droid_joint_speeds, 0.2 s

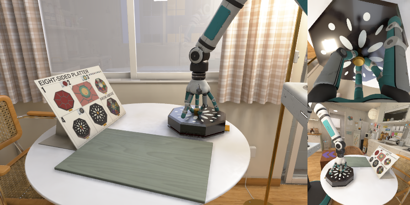R joints 24 27 119 -1 33 23, 473 -185 810, 0 -1 -100, 70 -72 0, 23, tips 0 -18 146, 100 -33 140, 12 17 146, -13 17 147, -91 -30 145. Torso joints 616. Base. Camera 385 729 1138, 30 -91 -30, -95 -30 -2

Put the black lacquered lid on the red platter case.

[-0.01, 0.04, 0.00, 0.00, -0.05, 0.01, 0.95, 0.000, 0.000, 0.000, 0.000, 0.000, 0.000, 0.000, 0.000, 0.000, 0.000, 0.000, 0.000, 0.000, 0.000, 0.000, 0.000, 0.000, 0.000, 0.00]
